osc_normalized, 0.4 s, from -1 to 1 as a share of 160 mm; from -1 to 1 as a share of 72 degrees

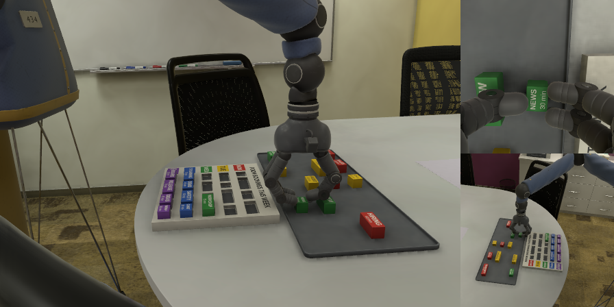R 807 -331 26, 0 0 -100, -100 -3 0, 18, tips 0 -21 159, 15 19 160, -15 20 160. Base. Camera 691 -1073 359, -4 96 -29, 100 3 -3

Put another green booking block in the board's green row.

[0.000, 0.000, 0.000, 0.000, 0.000, 0.000, 0.96, 0.000, 0.007, -0.009, 0.000, 0.006, -0.003, 0.000, 0.004, -0.008, 0.000, 0.000, 0.000]
